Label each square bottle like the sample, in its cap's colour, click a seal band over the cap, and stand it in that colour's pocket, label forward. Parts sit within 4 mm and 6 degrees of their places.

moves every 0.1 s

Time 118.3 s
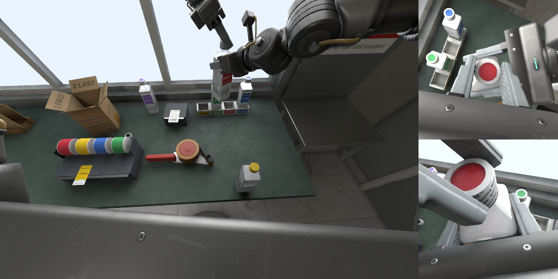C555 R514568376452549573584500555054e606514314 L520551371557581513521500402033e430497319

hold
hold
L500499499500500500500
hold
hold
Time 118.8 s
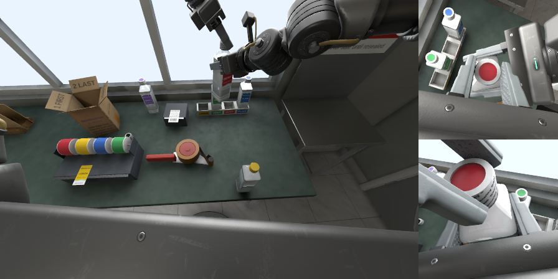C555 R514569376452549573584500555054e606514314 L520551371557581512521500402033e430497319

hold
hold
R500500499 L500498499500500500518
hold
hold
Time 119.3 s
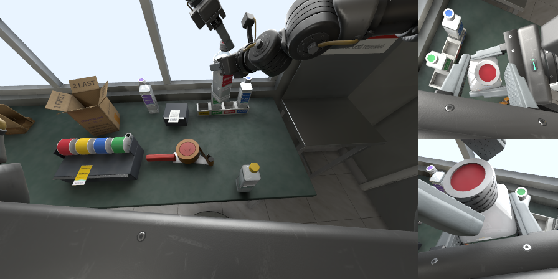C555 R514569376452550572583500555054e606514314 L520551371557581513521500402051e430497319

L499500499
L497497499
L491487498
L484478497500498500500
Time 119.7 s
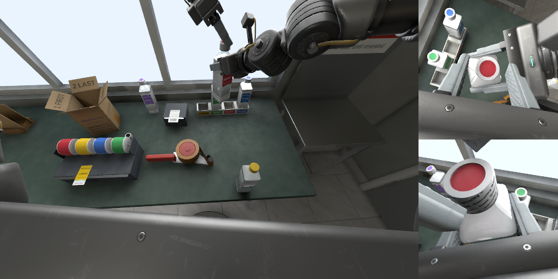C555 R514569376452550572583500555054e606514314 L518547371557581513522500402051e429496318

L474472496498494499500
R501501500 L463475496495487499500
R505510506 L452485499492476499500
R510522513500501500500 L444498502489468498500
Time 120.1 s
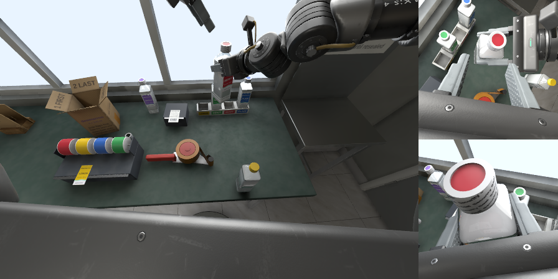C555 R515572378452550573584500555054e607516315 L502539370554581520545492411051e419492313

R517535521500504500500 L441510504488464497500
R523544528499509500500 L440518504488463496500
R528550532499517499500e491530513 L440525504489463495500e455515488
R530551532499524499500e478527516 L441530503490464493500e456519487
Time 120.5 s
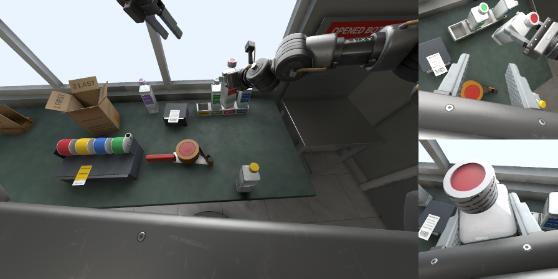C555 R525591390466550579592499540054e607529318 L477548372546582533582475449051e399497308

R527547529500526500500e473527516 L442534502491466492500
R524542525500523500500 L443538502492466492500
R519532519501518500500 L446541502492466491500
R514520512501512500500 L450543502493467490500
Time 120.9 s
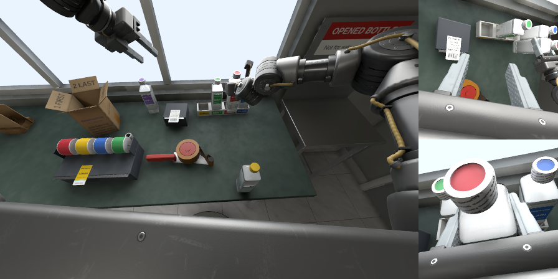C555 R535608400491550586599499511054e598541324 L454564373538581544591460496051e382508303

R507508505501506500500 L452544502495468489500
L451545501496467488500
L452547501496467487500e472533484
L453548502496466485500e475533483
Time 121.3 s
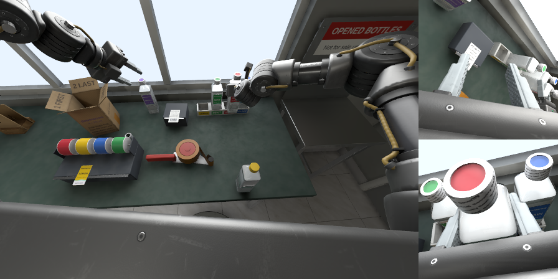C555 R536609401494549587600499508054e596543325 L434583374529579555574446539051e369522297

L456548502497466484500e477534483
L460546501498466483500e480533483
L465541500500469484500
L472533500500473486500
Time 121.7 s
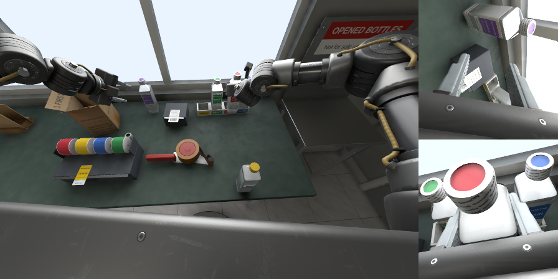C555 R536609401494549587600499508054e596543325 L418601375519574564534434567051e361536290

L480523500501480488500
L488515500501486492500
L494507500
L499501500500498499500
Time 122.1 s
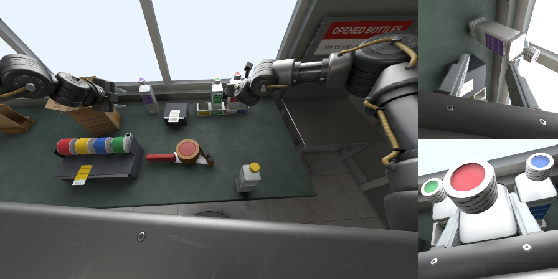C555 R536609401494549587600499508054e596543325 L413607375515572568516431570051e358541287

hold
hold
R499499510
R498500522
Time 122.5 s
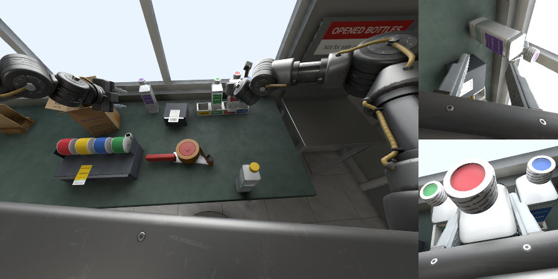C555 R535609404494549587600499508054e596543325 L413607375515572568515431571051e358541287

R498502530499500501500
R498502531
R498504524
R499506515
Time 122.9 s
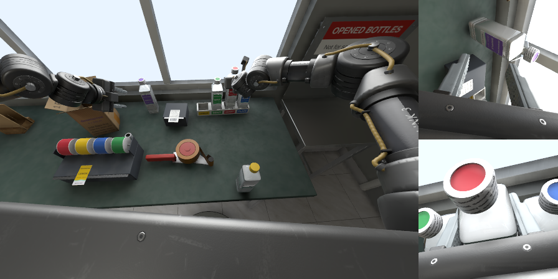C555 R534611415493550586600500508054e591546326 L413607375515572567516431571051e358541287

R499509506
R500510502e495505502
R500511499e497505501
R501510499e498504500
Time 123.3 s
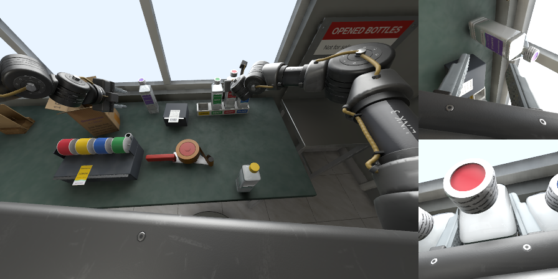C555 R534615416493550586600500508054e588549327 L413607375515572567516431571051e358541287

hold
R500500499
hold
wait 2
R500506499
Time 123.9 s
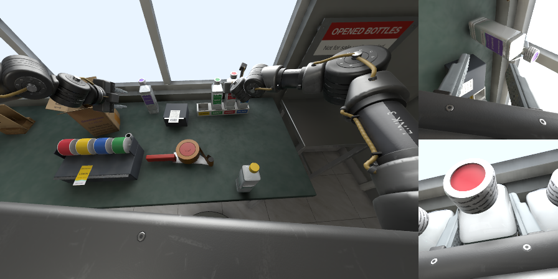C555 R534618416493550586600500508054e588550327 L413608375515572567516431571051e358541287

R500513499
R500517498501500500500
R500515499501500500510
R501509499500500500509
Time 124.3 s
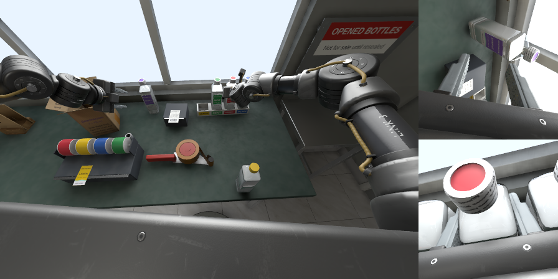C555 R534624416493549587600500508056e587555327 L413608375515572567516431571051e358541287

hold
hold
R500501498500500500500
R501495490
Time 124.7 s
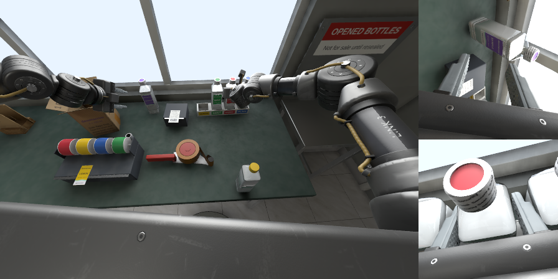C555 R534625416493549587600500508063e587555328 L413608375515572568516431571051e358541288

R502489479
R503482471
R503479467500500500522
R502475469499497500500
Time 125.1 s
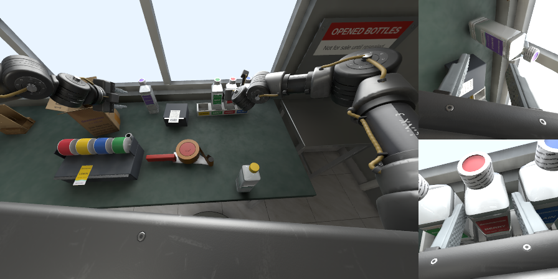C555 R535619406493549587600500508068e594550326 L413608375515572568516431571051e358541288

R503470472498492499500
R510461472496483498500
R517456468495476498500e558458470
R528461461496473499500e569468459
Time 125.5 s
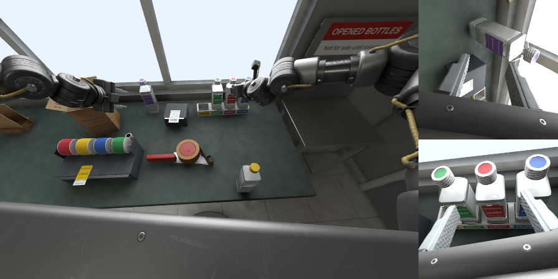C555 R539604393476554581596499529085e612536319 L413608375515572567516431571051e359541287

R535470455496472499500e573482450
R541480451497473500500e572495443
R544488449499473501500e567504438
R545496449500475501500
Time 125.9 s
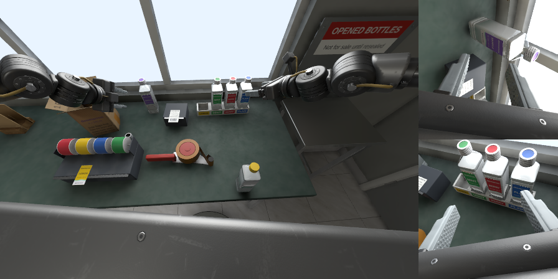C555 R555594374449557565578500562085e640532296 L413607375515572567516431571051e358541287

R545501449500476502500
R546507449500477502500
R545511450501477503500
R543514452502478503500e524525449 L500500500
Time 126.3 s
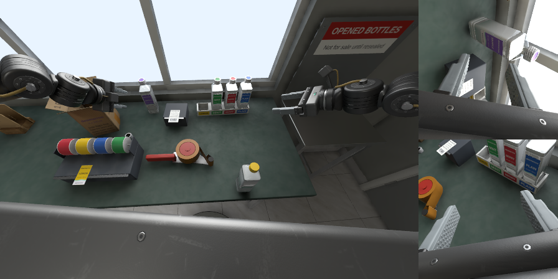C555 R573596353429554545554501584085e657540272 L413607375515572568516431571051e358541288

R538516457502479504500e518520459
R529515467502483503500
R520511477501488502500
R510507488500494501500
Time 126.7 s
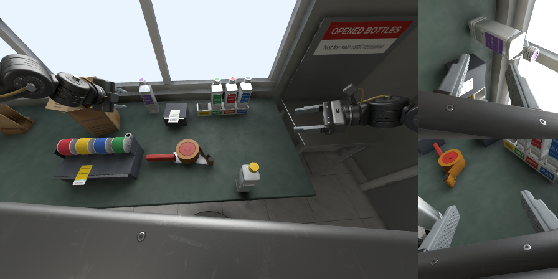C555 R585602339418550529533500594085e662546259 L413607375515572568516431571051e358541288

R504503496500498501500
hold
hold
hold
hold
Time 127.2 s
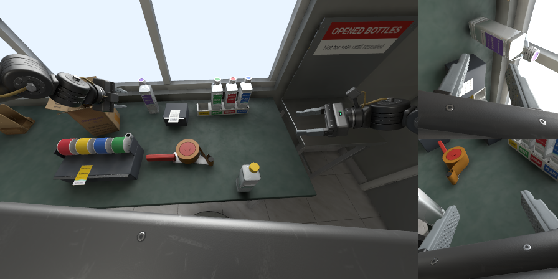C555 R586603338417549527532500595085e663546259 L413607375515572567516431571051e358541288

hold
R500500501
hold
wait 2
B497500502
